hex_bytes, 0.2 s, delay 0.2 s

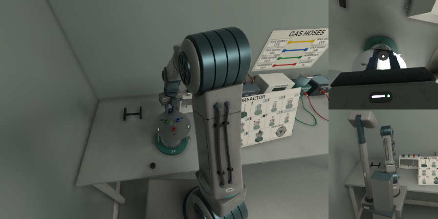R 33 552 496, 0 100 0, 93 0 37, 29. Base. Camera 733, 0 74 67, 100 0 0

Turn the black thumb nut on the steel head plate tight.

8018018008167F580CA19800800800
